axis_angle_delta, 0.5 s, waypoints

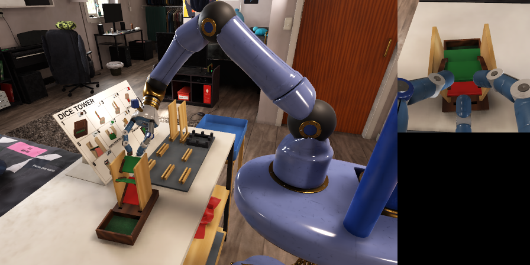R 539 80 188, -7 78 -62, 87 -25 -42, 26, tips 0 -21 146, 18 11 147, -18 10 147. Base. Camera 146 595 594, 30 -82 -49, -94 -34 0

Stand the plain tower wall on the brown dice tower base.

position: 2.0 -13.2 3.3; rotation: -0.43 -0.64 0.64 30.4; gripper: 3.7; thumb: 0.0 -0.6 0.1; index: 0.5 0.3 0.0; middle: -0.5 0.3 0.0
